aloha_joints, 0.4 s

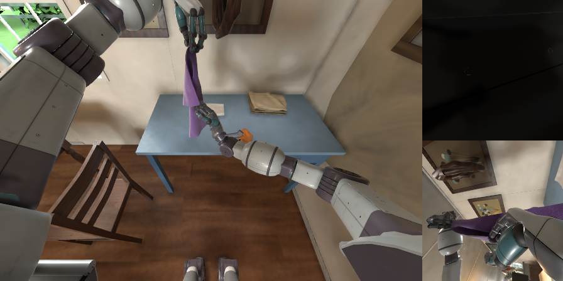R joints 49 33 -75 92 54 46 116, 637 62 1136, -12 69 71, 98 18 0, 41, tips 22 27 153, 30 89 155, 6 89 155. L joints 100 19 -68 53 129 -115 -78, 703 65 1366, -19 -6 -98, 66 73 -17, 0, tips 22 -42 155, 29 -61 154, 6 -59 154. Torso joints 568. Base. Head 0 50. Camera 104 0 1544, 64 0 -77, 0 -100 0
[1.740, 0.339, -1.183, 0.927, 2.251, -2.012, -1.361, 0.00, 0.022, -0.042, 0.155, 0.029, -0.061, 0.154, 0.006, -0.059, 0.154, 0.850, 0.573, -1.301, 1.597, 0.949, 0.797, 2.030, 0.35, 0.022, 0.027, 0.153, 0.030, 0.089, 0.155, 0.006, 0.089, 0.155, 0.568, 0.000, 0.000, 0.000, -0.001, 0.873]

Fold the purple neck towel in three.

[1.740, 0.340, -1.183, 0.928, 2.251, -2.012, -1.361, 0.00, 0.023, -0.067, 0.147, 0.029, -0.050, 0.149, 0.007, -0.055, 0.151, 0.833, 0.593, -1.286, 1.650, 0.963, 0.773, 2.000, 0.34, 0.022, 0.028, 0.153, 0.030, 0.089, 0.155, 0.006, 0.089, 0.155, 0.568, 0.000, 0.000, 0.000, 0.000, 0.873]
